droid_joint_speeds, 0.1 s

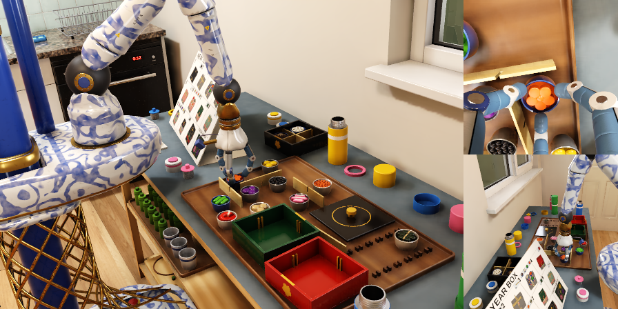R joints 25 41 2 127 -6 12 -67, 381 -140 47, 0 0 -100, 65 76 0, 41, tips 0 -28 147, 24 14 147, -25 15 146. Torso joints 555. Base. Camera -173 -1294 725, 39 81 -43, 88 -46 -8

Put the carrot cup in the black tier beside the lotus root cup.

[0.02, 0.00, 0.01, -0.02, 0.00, 0.02, -0.01, 0.85, 0.000, 0.041, -0.002, -0.049, -0.032, -0.009, 0.042, -0.029, -0.007, 0.000, 0.000, 0.000, 0.00]
